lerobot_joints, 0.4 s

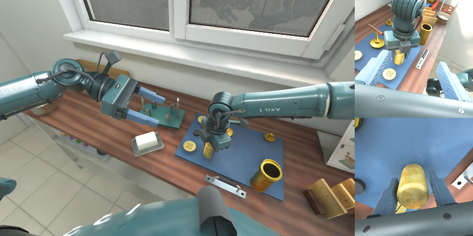R joints 94 18 -114 96 -89 67 -44, 434 -46 46, 0 0 -100, -87 -50 0, 47. L joints 64 72 -64 122 -47 47 -56, 386 122 253, 7 -91 -42, -100 -8 0, 78. Torso joints 383. Base. Camera 109 15 514, 70 13 -70, 18 -98 0
{"right_j1.pos": 93.9, "right_j2.pos": 18.3, "right_j3.pos": -114.1, "right_j4.pos": 95.9, "right_j5.pos": -88.5, "right_j6.pos": 67.1, "right_j7.pos": -43.6, "right_grip.pos": 43, "left_j1.pos": 63.5, "left_j2.pos": 71.8, "left_j3.pos": -63.6, "left_j4.pos": 121.7, "left_j5.pos": -47.1, "left_j6.pos": 47.4, "left_j7.pos": -56.2, "left_grip.pos": 71, "t1.pos": 383.4, "forward.pos": 0.0, "left.pos": 0.0, "turn_left.pos": 0.0}

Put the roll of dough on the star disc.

{"right_j1.pos": 93.9, "right_j2.pos": 18.3, "right_j3.pos": -114.1, "right_j4.pos": 95.9, "right_j5.pos": -88.5, "right_j6.pos": 67.1, "right_j7.pos": -43.6, "right_grip.pos": 37, "left_j1.pos": 63.5, "left_j2.pos": 71.8, "left_j3.pos": -63.6, "left_j4.pos": 121.7, "left_j5.pos": -47.1, "left_j6.pos": 47.4, "left_j7.pos": -56.2, "left_grip.pos": 71, "t1.pos": 383.4, "forward.pos": -0.1, "left.pos": -0.1, "turn_left.pos": 0.0}
